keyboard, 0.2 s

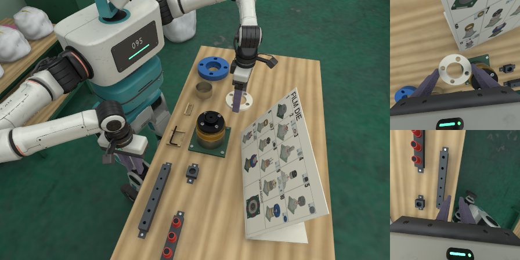R -213 697 387, 1 100 0, -97 1 25, 26. L 152 662 659, 1 100 1, -35 1 -94, 100. Base. Camera 824, -2 79 61, 100 3 0

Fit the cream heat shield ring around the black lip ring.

L> a37 r12 s23 e6 x4
